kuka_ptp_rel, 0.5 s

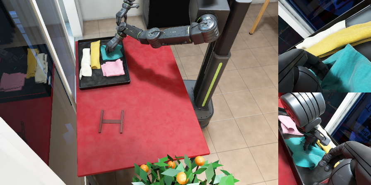R joints 63 54 -75 87 107 -39 -30, 571 -192 117, 1 27 -96, 67 72 21, 30, tips 12 18 104, 20 61 105, 5 61 105, -9 34 56, -18 33 50. L joints 64 -10 -87 37 21 -75 102, 645 -15 21, 14 4 -99, -78 -61 -13, 24, tips 13 -20 104, 20 -56 106, 5 -57 106, -8 -34 56, -18 -33 50. Torso joints 702. Base. Camera 397 1180 1161, 2 -59 -81, -100 -4 1

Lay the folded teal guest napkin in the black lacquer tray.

R: PTP_REL {A1 0.01, A2 0.03, A3 -0.01, A4 0.06, A5 -0.02, A6 0.01, A7 0.04}
R: GRIP(29.3)
L: PTP_REL {A1 0.17, A2 -0.17, A3 0.23, A4 -1.11, A5 0.08, A6 0.78, A7 -0.58}
L: GRIP(6.4)
L: SET_thumb({thumb_x 0.0, thumb_y -5.3, thumb_z 0.1})
L: SET_index({index_x 0.1, index_y 9.8, index_z 0.2})
L: SET_middle({middle_x 0.0, middle_y 9.9, middle_z 0.2})
